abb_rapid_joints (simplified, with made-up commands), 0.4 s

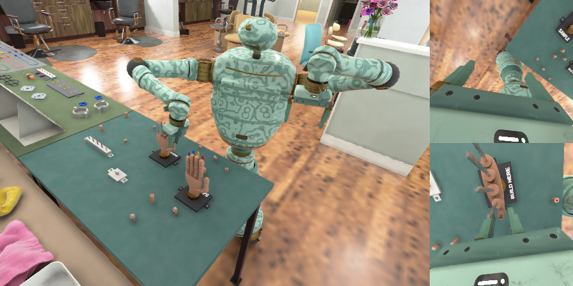R joints 109 56 -110 124 125 -109 34, 382 -277 116, -8 -19 -98, -92 38 0, 29. L joints 139 49 -102 112 164 -122 104, 391 222 343, 0 1 -100, 0 -100 -1, 110. Torso joints 332. Base. Camera 1187 72 749, -80 -16 -58, -25 97 7
T_ROB_R: MoveAbsJ [108.5,56.1,-109.7,123.8,124.8,-109.2,34.4], v10, fine, tool0;
T_ROB_R: g_MoveTo 28.7;
T_ROB_L: MoveAbsJ [138.6,49.4,-102.4,112.4,164.0,-122.1,104.4], v10, fine, tool0;
T_ROB_L: g_MoveTo 110.0;
Set_torso [331.8];
Set_base [0.0,0.0,0.0];

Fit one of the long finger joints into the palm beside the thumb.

T_ROB_R: MoveAbsJ [111.2,49.7,-106.8,114.9,131.1,-110.3,31.7], v150, fine, tool0;
T_ROB_L: MoveAbsJ [138.6,49.4,-102.4,112.3,163.9,-122.1,104.3], v10, fine, tool0;
